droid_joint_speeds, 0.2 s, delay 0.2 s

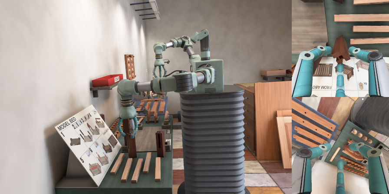R joints -15 132 27 118 -78 93 101, 363 -321 341, 0 0 -100, 0 100 0, 52, tips 0 -34 147, 29 17 147, -29 17 147. L joints 93 68 -96 80 -121 105 98, 483 520 128, -1 0 -100, -51 86 0, 47, tips 0 31 147, 28 -16 146, -27 -16 146. Torso joints 353. Base. Camera 239 1597 506, 13 -98 -17, -99 -12 -8

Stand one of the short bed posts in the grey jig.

[0.00, 0.00, 0.00, 0.00, 0.00, 0.00, 0.00, 0.63, 0.000, 0.000, 0.000, 0.000, 0.000, 0.000, 0.000, 0.000, 0.000, 0.00, 0.00, 0.00, 0.00, 0.00, 0.00, 0.00, 0.76, 0.000, -0.014, 0.000, -0.006, 0.003, 0.000, 0.006, 0.005, 0.000, 0.000, 0.000, 0.000, 0.00]
